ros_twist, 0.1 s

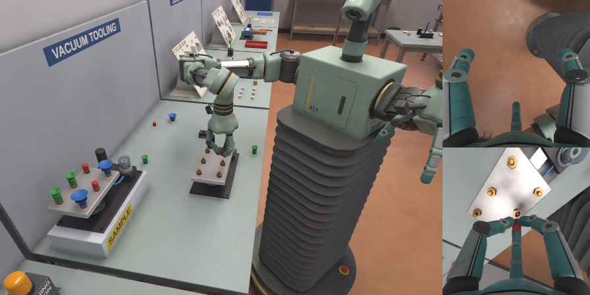R 421 -150 148, 0 0 -100, -80 60 0, 10, tips 0 -12 146, 12 7 146, -11 7 146. L 268 326 345, 0 0 -100, 0 -100 0, 142, tips 0 82 147, 71 -41 147, -71 -41 147. Base. Camera 904 443 700, -51 -64 -57, -78 62 1

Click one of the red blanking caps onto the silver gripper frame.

right_twist: {linear: {x: -0.001, y: 0.000, z: -0.049}, angular: {x: 0.00, y: 0.00, z: -0.35}}
right_gripper: {position: 0.000}
right_thumb: {thumb_x: 0.000, thumb_y: 0.000, thumb_z: 0.000}
right_index: {index_x: 0.000, index_y: 0.000, index_z: 0.000}
right_middle: {middle_x: 0.000, middle_y: 0.000, middle_z: 0.000}
left_twist: {linear: {x: 0.000, y: 0.000, z: 0.000}, angular: {x: 0.00, y: 0.00, z: 0.00}}
left_gripper: {position: 0.142}
left_thumb: {thumb_x: 0.000, thumb_y: 0.000, thumb_z: 0.000}
left_index: {index_x: 0.000, index_y: 0.000, index_z: 0.000}
left_middle: {middle_x: 0.000, middle_y: 0.000, middle_z: 0.000}
cmd_vel: {linear: {x: 0.000, y: 0.000}, angular: {z: 0.00}}
